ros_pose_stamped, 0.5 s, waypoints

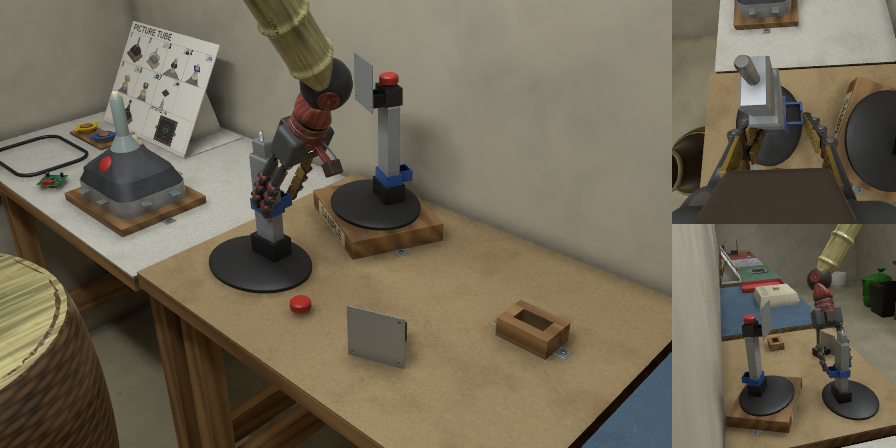R 696 68 133, 8 50 -86, 98 -18 -1, 60. Camera -184 -715 717, 70 52 -48, 58 -81 -3
pose: {position: {x: 0.6962, y: 0.0681, z: 0.1330}, orientation: {x: -0.743, y: -0.616, z: -0.198, w: 0.170}}
gripper: {position: 0.0597}

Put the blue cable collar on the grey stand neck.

pose: {position: {x: 0.6955, y: 0.0683, z: 0.0799}, orientation: {x: -0.744, y: -0.615, z: -0.198, w: 0.167}}
gripper: {position: 0.0474}
